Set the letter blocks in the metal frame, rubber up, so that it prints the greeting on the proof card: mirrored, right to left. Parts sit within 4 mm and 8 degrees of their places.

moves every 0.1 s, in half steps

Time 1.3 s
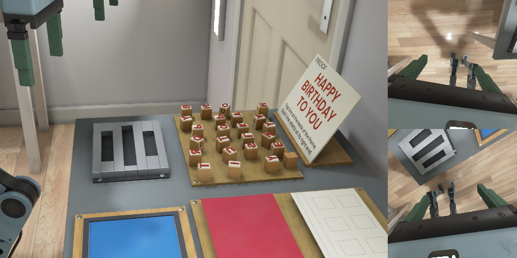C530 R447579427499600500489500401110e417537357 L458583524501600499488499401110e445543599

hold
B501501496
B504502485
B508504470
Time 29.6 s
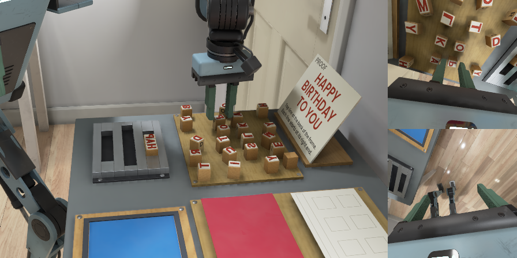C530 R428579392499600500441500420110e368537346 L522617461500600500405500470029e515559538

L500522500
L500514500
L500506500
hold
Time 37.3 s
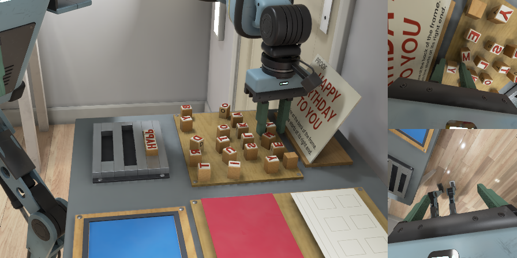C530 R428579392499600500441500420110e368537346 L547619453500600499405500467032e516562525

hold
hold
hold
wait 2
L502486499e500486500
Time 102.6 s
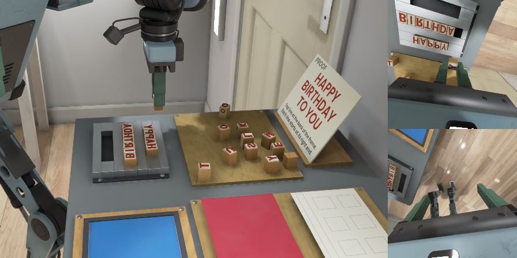C530 R428579392499600500441500419110e368536346 L490607458500600499473501596020e516555532

L466500497501402502500e500488484
L467500499501402502500
L467500499500402500500
L467500499500402500500
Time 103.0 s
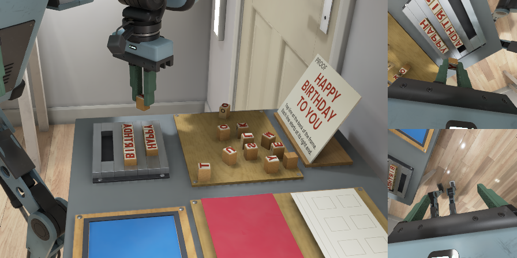C530 R428579392499600500441500420110e368536346 L483607457500600499416501555020e516554528

L467502499501402502500e500492484
L469502499501412502500e498490480
L476504498500424500500e499494487
L483516498500444500500
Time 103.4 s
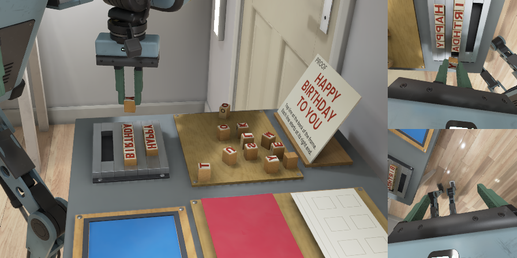C530 R428578392499600500441500420110e368536346 L477607457500600499400500496020e516553525

L488532500500462500500
L494542501500480500500
L497536499
L498522501
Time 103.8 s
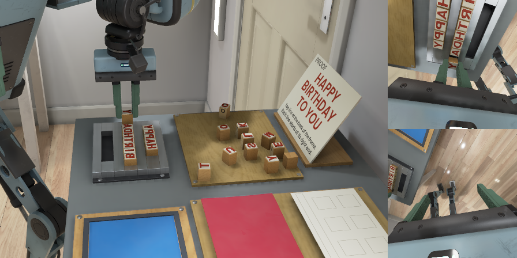C530 R428579392499600500441500419110e368536346 L476615457500600499401500484020e516557523

L500508500500500500500
L500500500
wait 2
L500498500
L500496500
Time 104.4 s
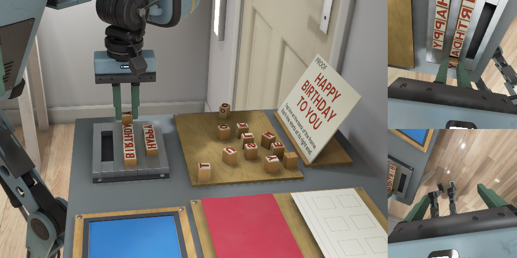C530 R428579392499600500441500420110e367536346 L476615457500600499401500484020e516557523

L500496500
hold
hold
L501502495
L501506490
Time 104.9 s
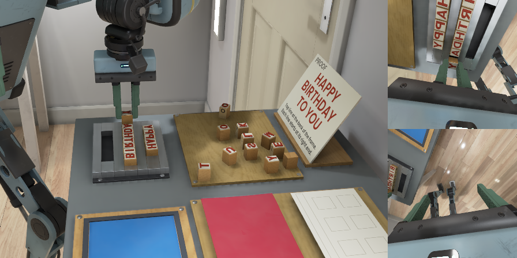C530 R428579392499600500441500420110e368536346 L476615456500600499401500484020e516557523

L502510492
L500510496
L499512498
L500516500
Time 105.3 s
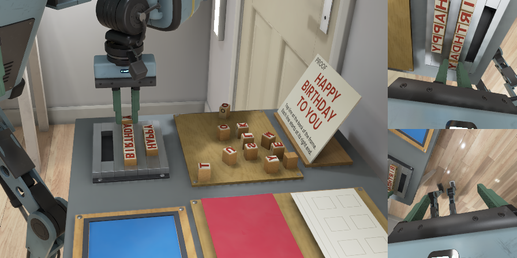C530 R428579392499600500441500420110e367536346 L476617455500600499401500484020e516558522

L500514500
L499510503
L501506502
hold
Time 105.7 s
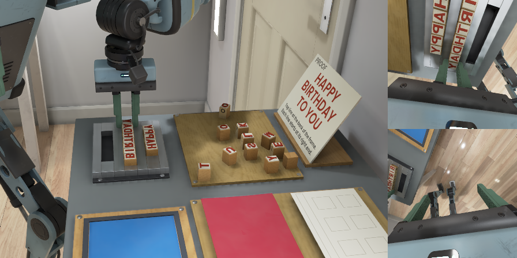C530 R428579392499600500441500420110e367536346 L476619455500600499401500484020e516559522

hold
L500506500500502500512
hold
L500504500500500500500
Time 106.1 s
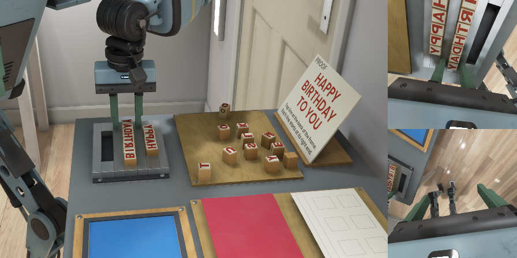C530 R428579392499600500441500419110e368536346 L476620455500600499401500485032e516560522

hold
hold
hold
L500480500
L502462499
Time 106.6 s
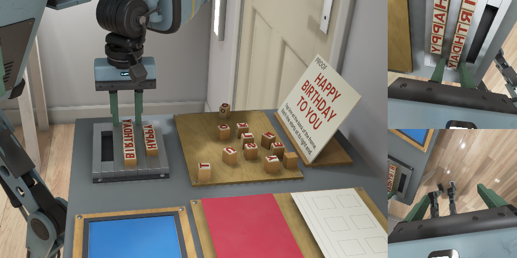C530 R428579392499600500441500420110e368536346 L476617455500600499401500484032e516559522

L510456490
L524462477500502500500
L542472457500504500500
L555486440500506500500e496488470
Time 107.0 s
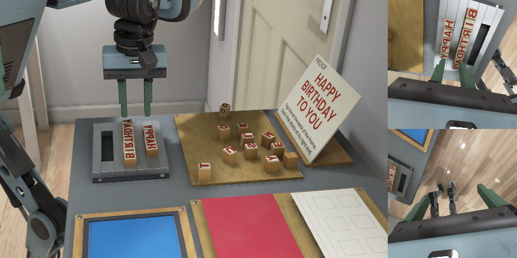C530 R428579392499600500441500420110e368536346 L482610449500600499401500486032e516555520

L571494427500506500500e495492459
L579498417500506500500e492498447
L582502415502508499500e489504437
L581504416500508500500e485504435
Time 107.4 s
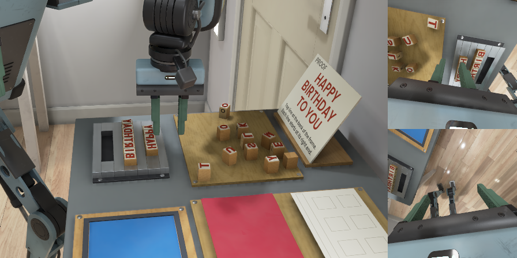C530 R428579392499600500441499419110e368536346 L499609431499600500400499492032e514555509

L575508422499506498500e483504438
L565512432499506498500
L548514451
L532514468499502498500
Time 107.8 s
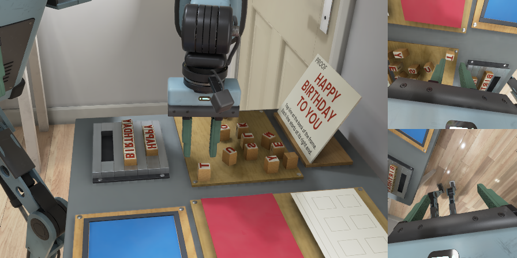C530 R428579392499600500441500420110e368536346 L512611419499600500400499495032e510556497

L516510484
hold
hold
hold
L502510499
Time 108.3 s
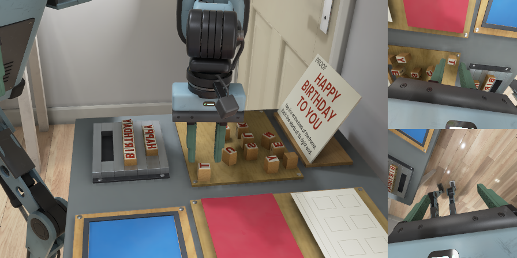C530 R428579392499600500441500419110e368536346 L513612417500600499400500495032e509557495

L502518496
L501526495
L501526497
L500522500
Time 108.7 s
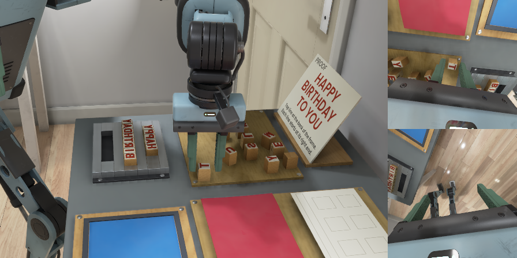C530 R428579392499600500441500420110e367536346 L513617416500600499400500495032e509559494

L500514500
L500508500
hold
hold
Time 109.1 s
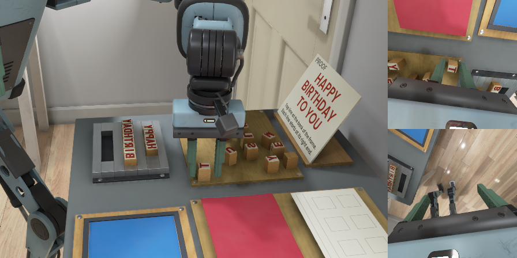C530 R428579392499600500441500420110e367536346 L513619417500600499400500495032e509561494

L500498500500500500468
hold
hold
hold
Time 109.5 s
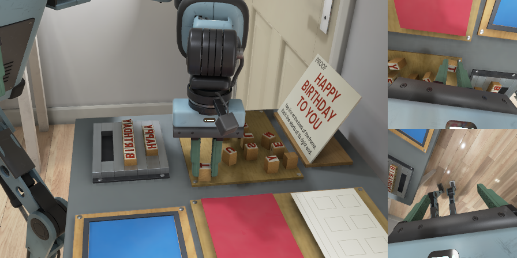C530 R428579392499600500441500420110e367536346 L513619417500600499400500495020e509561494

hold
hold
L499486498
L499470498
L498456501e501472502
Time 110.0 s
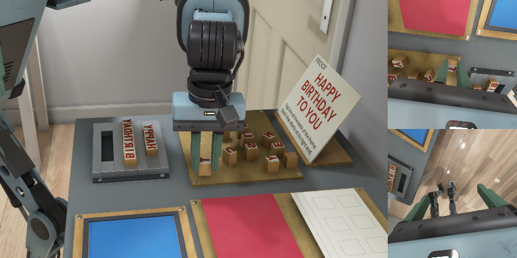C530 R428579392499600500441500420110e368536346 L513615416500600499400500495020e509559494

L497452502500502500500
L495462503500512500500
L490474503501526502500
L478486506501548502500
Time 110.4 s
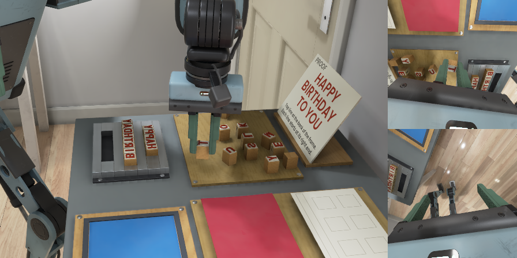C530 R428579392499600500441500419110e367536346 L511607417500600499400500509020e509555495

L467492510500568500500
L458498515500584500500e505496513
L453498515500594500500e504494511
L451498515500598500500e503496510
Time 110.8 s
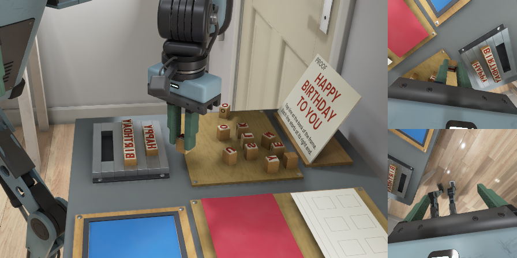C530 R428579392499600500441500420110e367536346 L502606420500600499426501567020e510554497

L451498515500600500500e503498510
L451500515501600502500
L451498515501600502500
L451498515500600500500
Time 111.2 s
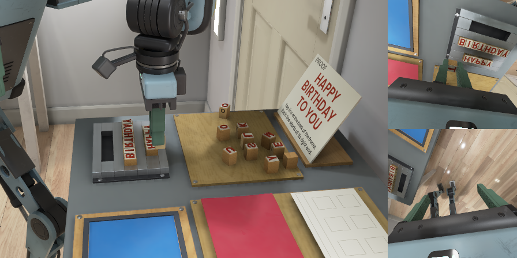C530 R428579392499600500441500420110e367536346 L491606423500600499491501600020e511554498

L452500516498600501500e501502502
L451500515499600503500e500498500
L451500515500600500500e499496498
L451500515500600500500
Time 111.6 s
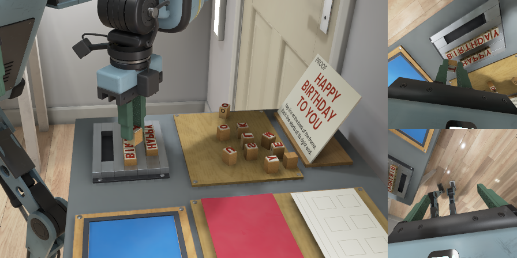C530 R428579392499600500441500420110e367535346 L481606427500600499561501579020e511554498

L451502515500598500500
L457502513500590500500
L463504512500578500500
L473518509501558502500
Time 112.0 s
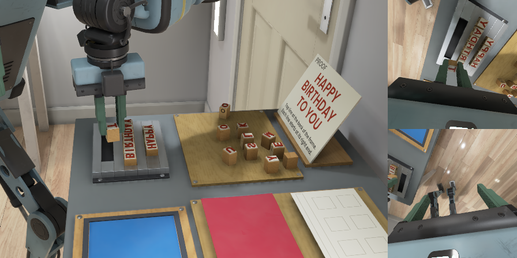C530 R428579392499600500441500419110e367535346 L472607429500600499596500528020e510556497

L482532506501538502500e498512497
L492538502500518500500
L497536502
L497524502
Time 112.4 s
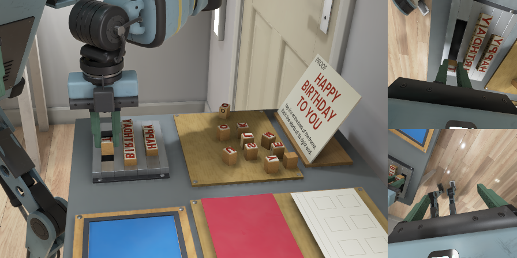C530 R428579392499600500441500420110e367535346 L470615430500600500599500516020e510559496

hold
L500500500
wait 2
L500504496500502500500
L500508493
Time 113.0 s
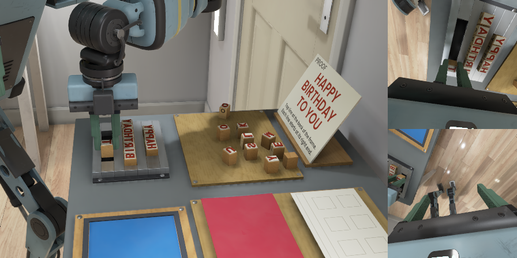C530 R428579392499600500441500420110e367535346 L470616429500600499599500516020e510560496

L500512493
L501514497
L501514497
L501514495
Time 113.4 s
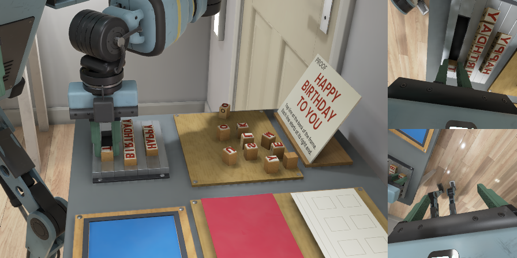C530 R428579392499600500441500420110e367535346 L470619429500600499599500515020e509562495

L501512495
L501508497
hold
hold
L501502497498500501510
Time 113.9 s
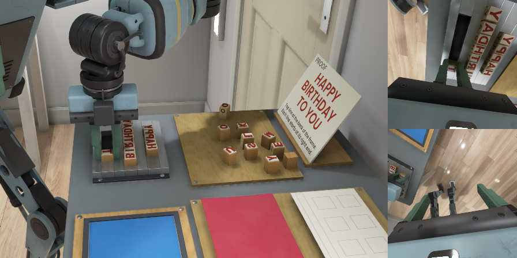C530 R428579392499600500441500419110e367535346 L470620428500600500599500516020e509562495

L501502497498500501508
hold
hold
hold
hold
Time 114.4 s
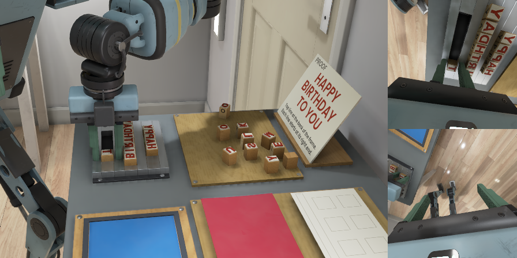C530 R428579392499600500441500420110e367535346 L470620428500600499599500516028e509563495

L500482500
L503464501
L515456505500498500500
L533460513500496500500
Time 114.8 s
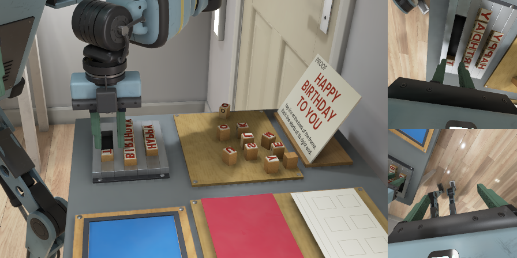C530 R428579392499600500441500420110e367535346 L472613429500600499599500516028e510560496

L560472523500494500500
L584484532500492500500
L603492542502490499500e521490571
L616496548502488499500e518490579
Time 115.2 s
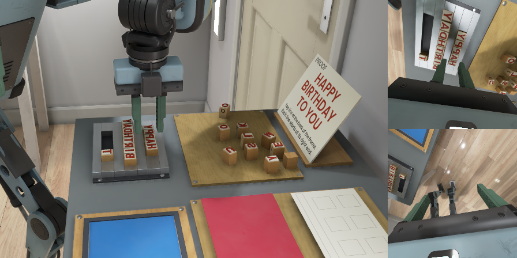C530 R428579392499600500441500419110e367535346 L491610437500600499597500523028e514557509

L619500549500488500500e513498574
L619502549500488500500e509502571
L607510544500490500500e504504555
L593510536500490500500
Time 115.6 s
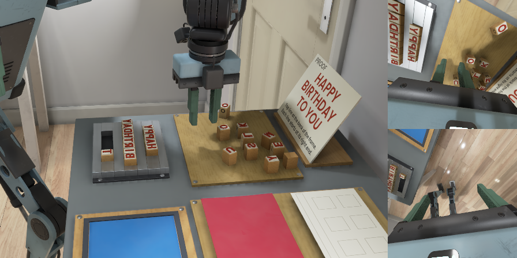C530 R428578392499600500441500420110e367536346 L515610447499600499595501531028e516557523

L569512527
L543514519502496499500
L521508509
hold
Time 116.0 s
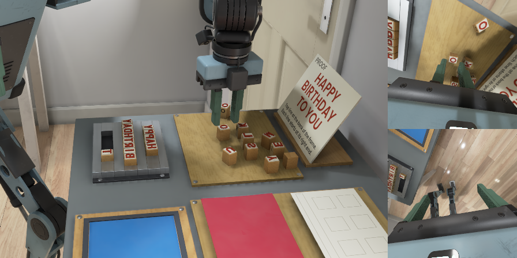C530 R428579392499600500441500420110e367535346 L524612450500600499594501533028e516558527

L500500500
hold
L500502500
L499508503
L498518504
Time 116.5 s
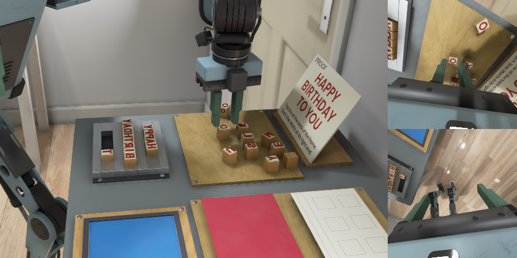C530 R428579392499600500441500420110e367535346 L523613450500600499594500533028e516559527

L498524504
L497528502
L498522501
L500516500
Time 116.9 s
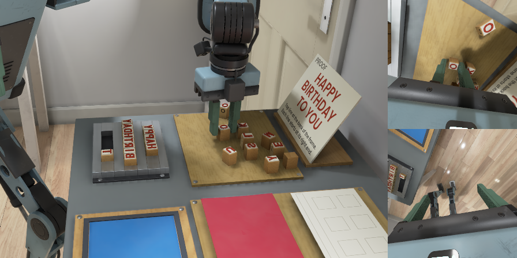C530 R428579392499600500441500420110e367535346 L523618451500600499594500533028e516561528

hold
hold
L500500500500500500472
hold
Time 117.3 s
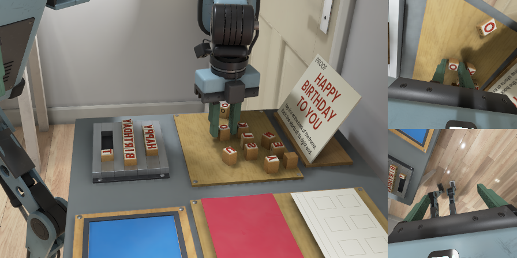C530 R428579392499600500441500420110e367535346 L523619451500600499594500533022e516562528

hold
hold
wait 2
L500486500
L500470500
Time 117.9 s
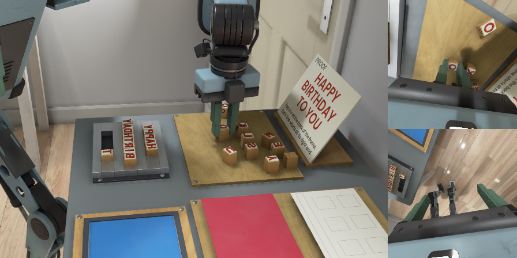C530 R428579392499600500441500420110e367535346 L523618451500600500594500533020e516561528

L499456498
L496450498500498500500e501472497
L492460498500488500500
L486474496500474500500
